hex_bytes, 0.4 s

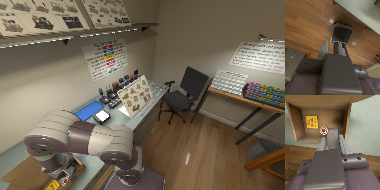R -428 673 148, -28 96 9, 31 0 95, 43. L -404 660 -183, 1 100 0, 31 0 95, 30. Base. Head -72 40. Camera 796, 0 64 77, 100 0 0

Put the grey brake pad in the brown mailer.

801801800800800800A54800801800800800800ADA9A19B35F1800800
